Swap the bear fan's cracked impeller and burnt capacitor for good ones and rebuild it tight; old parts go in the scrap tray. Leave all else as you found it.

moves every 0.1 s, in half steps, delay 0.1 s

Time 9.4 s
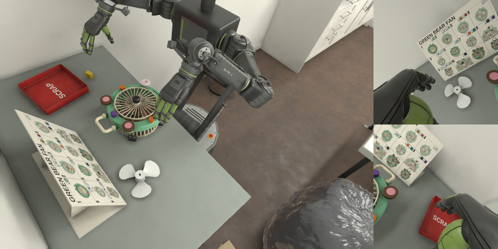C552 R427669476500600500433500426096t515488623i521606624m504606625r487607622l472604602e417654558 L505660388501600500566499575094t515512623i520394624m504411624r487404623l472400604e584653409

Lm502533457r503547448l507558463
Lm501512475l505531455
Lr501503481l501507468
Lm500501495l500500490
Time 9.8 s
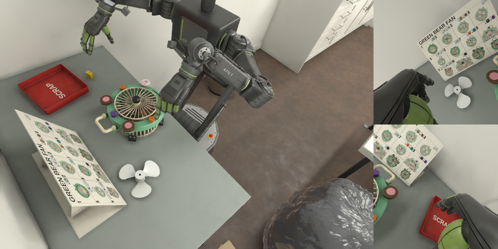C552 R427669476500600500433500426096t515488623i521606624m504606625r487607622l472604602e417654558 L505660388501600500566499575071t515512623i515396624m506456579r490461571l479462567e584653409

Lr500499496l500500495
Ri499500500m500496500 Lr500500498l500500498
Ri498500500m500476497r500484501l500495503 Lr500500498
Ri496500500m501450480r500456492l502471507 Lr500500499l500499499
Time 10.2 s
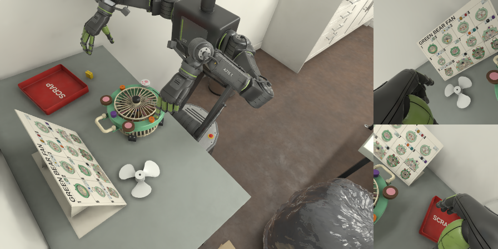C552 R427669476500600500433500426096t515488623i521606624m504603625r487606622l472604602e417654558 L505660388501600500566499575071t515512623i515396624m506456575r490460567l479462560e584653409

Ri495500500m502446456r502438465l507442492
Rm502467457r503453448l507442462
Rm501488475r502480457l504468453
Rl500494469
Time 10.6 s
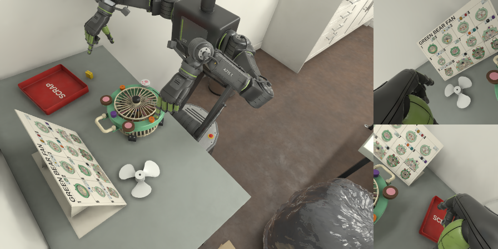C552 R427669476500600500433500426072t515488623i515604624m506545581r490540579l478539581e417654558 L505660388501600500566499575071t515512623i515396624m506456574r490460567l478461559e584653409

Rm500499495l500502488
Rt500503501i500497501r500501497l500501496 Lt500497501i500503501
R506504498t500512501i500488501 L496506508t500488501i500512501
R514512492500502500500t500511501i500488501l501500499 L492518516500502500500t500489501i500512501
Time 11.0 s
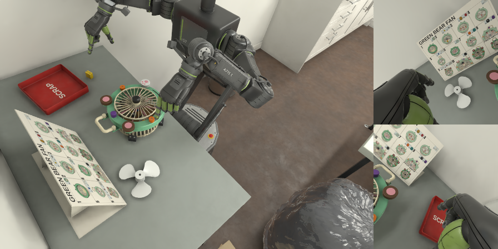C552 R427669476500600500433500426068t515489624i515602625m506544575r490540567l478539560e417654558 L504660388501600500566499575068t515511624i515398625m506456574r490460567l478461559e584653409

R521524484t500512500i500489499 L487530523500504500500t500488500i500511499
R527532477498504501500t500511500i500490500 L484540528500504500500t500489500i500510500
R534540472498506501500t500512500i500489500 L477552535500506500500t500488500i500511500
R540548467500506500500t500513500i500488500 L471564545500508500500t500487500i500512500
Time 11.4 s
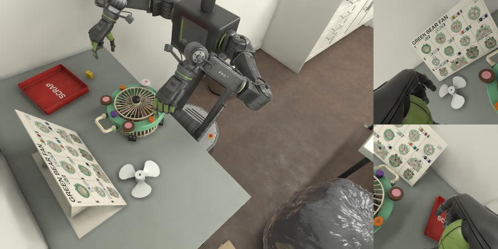C552 R432675471500600500431500427044t515506624i515585626m506544574r490541566l479539560e417656554 L501668393501600500568499573043t515494624i515415626m506456574r490460567l478461559e584656409

R545554463500506500500t500511500i500489500 L468572550500508500500t500489500i500511500e493528498
R550558459500508500500t500510500i500495500 L465576552501508502500t500490500i500505500
R547554459498508501500t500508500i500495500 L468572550500506503500t500492500i500505500
R540550464498506501500t500505499i500491498m500500499 L471564545500506500500t500495499i500509498m500500499r500500499
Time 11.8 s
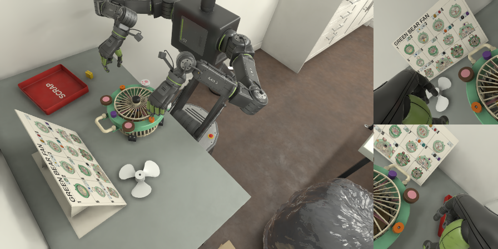C552 R441687462500600500427500431024t515519625i515574626m506544574r490541566l479539560e419660543 L493684403500600500572500569024t515481624i515426626m506456574r490460566l478461559e582662409

R534540472498504501500t499500500i500497500m500499500 L475552537500506500500t499500500i500503500m501500500
R527532479500504500500t501509498i501491498m500500499r500500499l500500499 L479542531t501491498i501509498m500500499
R522524486t502525493i503478493m500500497r500500497l500500497 L485532524500504500500t502475493i503522493m500500497r500500497l501500498
R515516491498502501500t500502500i500498500m500501500r500499500l500499500 L491522517t500498500i500502500m499500500r500499500l501500500
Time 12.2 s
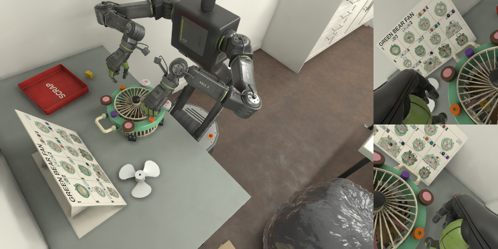C552 R448696456500600500425500434012t515527623i516565624m506543573r490540566l479539559e422665534 L488696410500600500575500567012t515473623i516435624m507457573r490460566l478461559e578668409

R506506495t499492502i498510502m500500502r500500501l500500501 L496510511t499508502i498490502m500500502r500500501
R503500500i498515504m500500502 Li498485504m500500502
Rm500500501 Lm500500501l500500501
hold
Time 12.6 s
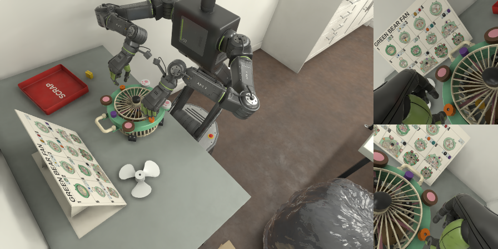C552 R450698455499600499425499434016t515525624i515569625m506544574r490540566l478539559e422666531 L487698412501600500575500566016t515475624i515431625m506457574r490460566l479461559e577670409

Rt500499500
hold
L501496502
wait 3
R502504503 L504502505
R504512505 L506508508
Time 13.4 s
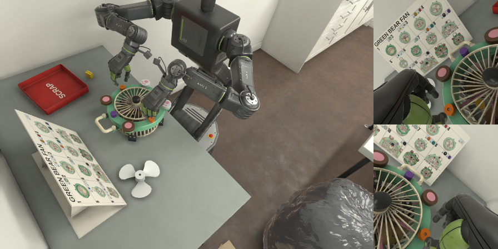C552 R449698455499600499425499434017t515524624i515569625m506544574r490540566l478539559e422666532 L487698412501600500575500566017t515476624i515431625m506457574r490460566l479461560e577670409

R502516506e500504503 L505512509
R501518504e500504503 L502514506
R502522503e500508503 L500518503
R502526503 L500520500
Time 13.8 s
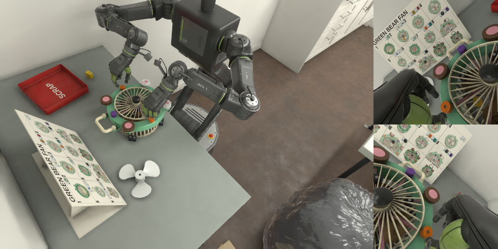C552 R450701455499600499425499434017t515524624i515569625m506544574r490540566l478539559e422667532 L488701413501600500575500566017t515476624i515431625m506457574r490460566l479461560e578671409

R501524502 L501520502
R501520502 L501520502
L500518503
R500502503 L501514502
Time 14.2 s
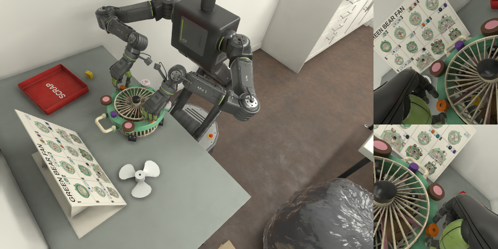C552 R450707455499600500425499434017t515524624i515569625m506544574r490540566l478539559e422670533 L488706412501600500575500566017t515476624i515431625m506457574r490460566l479461560e579674409

Le504498499
L501500502
Ri499501500
hold
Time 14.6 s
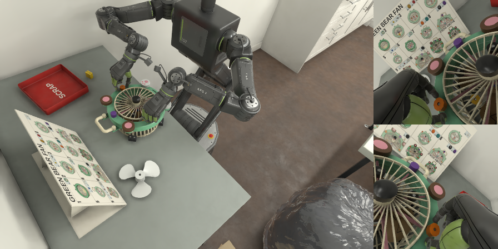C552 R450707455499600499425499434017t515524624i515569625m506544574r490540566l478539559e422670533 L488708412501600500575500566017t515476624i515431625m506457574r490460566l479461560e579674409

hold
R501502502 L500500503
hold
R500504503502500499500 L500500503
hold
Ri500502501
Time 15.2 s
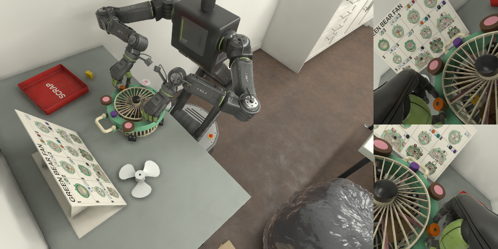C552 R450707455499600499425499434017t515524624i515569625m506544574r490540566l478539559e422671533 L488708413501600500575500566017t515476624i515431625m506457574r490460566l479461560e579674409

hold
R500502503502504499500i500501500 L501498502501506502500t500499500i500501500
R500500503502526499500t501510498i501492498m500500499r500500499l500500499 L501496502501534502500t500494499i500505499m500500499r500500499l500500499
R501498502500550500500t502515497i502486497m500500497r500500497l501500497e516476458 L500494500500562500500t500495500i500504500m500499500r499500500l500501500
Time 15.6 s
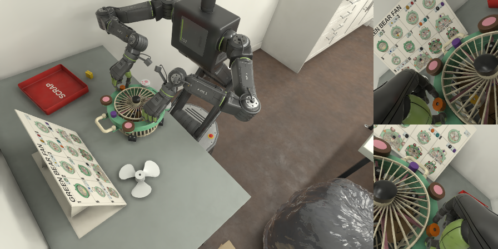C552 R450707455500600499422500437017t515524624i515569625m506544574r490540566l478539559e422671533 L488708413500600500579500562016t515475624i515431625m506457574r490460566l479461560e580674409

R503496500500560500500t502520494i503481494e519450450 L501494502498574501500i500504500m500499500l500501500
R501494502501556502500t502520494i503481494m500500497r500500497l501501497e519442455 L503494500498570501500t500498501i500503501m500500501r500500501l500500501e518496501
R500494503501536502500m500500497r500500497l501500498e514458472 L501496502500546503500t500497500i500502500
R500494503500514500500t505520493i502481493m500500497l500500498e507472490 L500496503501518502500t500499500i499500500e503502500
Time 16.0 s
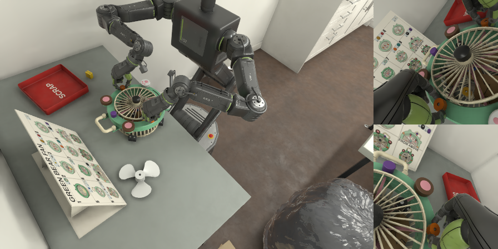C552 R450707455500600500404500472008t513530623i517563624m506544571r490540562l479540556e426663524 L488708412500600500599500516011t515471625i515435626m506456574r490460566l479461560e586673410

Rt505514496i500488496m500500497r500500497l500500498 L501498504500504500500t500492498i501510497m500500499r500500499l500500499
R500494503498494501500t505507498i499494498m500500497l500500498e501474502 L501498504500496500500t501483495i503519494m500500497r500500497l501500497
R500496503500462500500m500500497r500501497l500501498e488458530 L501498504500462500500t502476491i505525490
R500496503500426497500m500500497l500501498 L501498504499426498500i504524491m500500497r500500497l501499497
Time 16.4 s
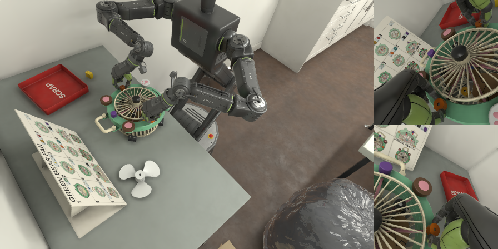C552 R450707455500600500405499470009t514530623i516564624m506544567r490540559l479540553e427657523 L488708412500600500599500517008t515469624i516436625m506456573r490460565l479461558e586673410

R501496504499408498500t503509498i501492498m500500497r500501498 L499498506499408498500i503524491m500500497r500500497l501500497
R501498504499406498500t501510498i502490498m500501498r500501498l500501499 L498498504500404500500t505478492m500500497r500500497l501500498
R501498502499404498500t499513497i502487497l500501499 L498498501500404500500m500500497r500500497l500500498
R501498502499412498500t499510497i501489497 L500496503500412500500t506483495i500519493
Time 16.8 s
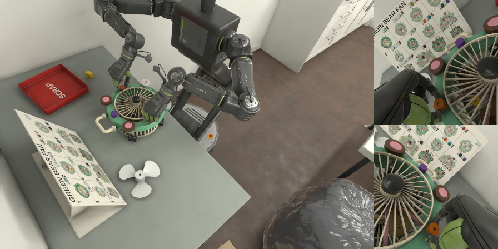C552 R450707455500600500444500417009t518530624i516564625m506544563r490541557l478541552e420655538 L488708412500600500566500575006t511468624i520438625m506456569r490460561l479461555e579674409

R500498503499446498500t500503499i500497499r500500501 L500496503499444498500t503494498i499506498m500500501r500500501l501500500
Rt500499500i500502500m500499501l500499501 Lt501501500i499498500l500500501
R501498502499500498500t499498500i500503500 L501498502500500500500t501503500i499496500
R503498500500510500500t499499500 L501498502500510500500i500496500l500500501
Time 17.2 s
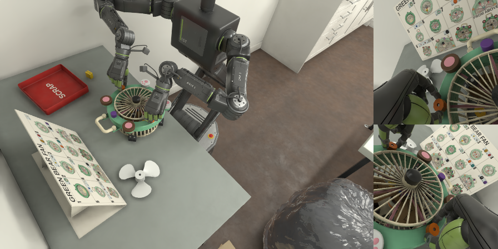C552 R450707455500600500474500403011t519529624i515565625m507544564r490541557l478541552e418657547 L488708413500600500538500592009t510471624i519436626m506456569r490460561l479461555e568674410

R501498502500540500500 L501498502500540500500t501502500i500497500
R501498502500572500500i500499500e513490447 L501498502500572500500i500499500e562494495
R503498500501588502500i500499500 L504498499500588500500t502502500i498499500m500500502r500500502l500500502
R502496499500590503500t497503501i500497501m500500510r500499509l501498508 L504496499498590501500t504496501i496503500m500500505r500499504l500500504
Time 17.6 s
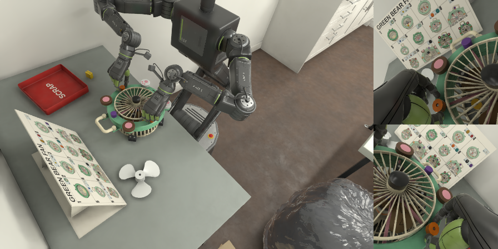C552 R450707456501600499441500419012t518528624i515566625m507544564r490542557l478541552e419656541 L488708413501600500569499572013t511473624i519433625m506456570r490460562l479461556e575674409

R500498500500592503500i500497500e534496416 L503496500500592503500
R501498502501584502500t498499500i500495500e534488426 L501498502501584502500i498504500
R500498503501554502500t500505499i500495499 L500496500500554503500t501499499i500502499
R501498504501522502500t501513496i502486496m500500498r500500498l500501498 L498496501500522503500t500491497i502511497m500500499r500500499l500500499
